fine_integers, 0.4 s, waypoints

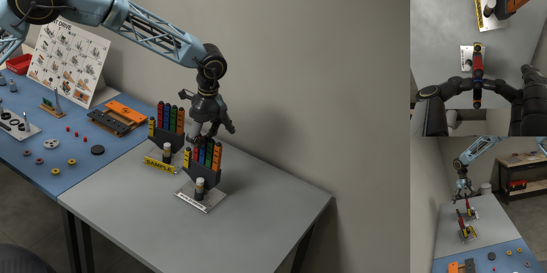R 810 -134 210, 4 2 -100, 83 56 5, 11, tips 0 -20 156, 30 98 175, 0 15 159, -30 105 172. Base. Camera 399 -1164 1022, 30 76 -58, 94 -32 7
80971,-13356,21006,14595,27566,618,1147,0,-1989,15621,3034,9840,17539,0,1488,15869,-3034,10542,17197,0,0,0

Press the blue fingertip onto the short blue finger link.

80971,-13346,21311,14593,27564,618,0,0,-664,14966,3034,9831,17546,0,-708,14565,-3034,10811,17013,-1,-4,1
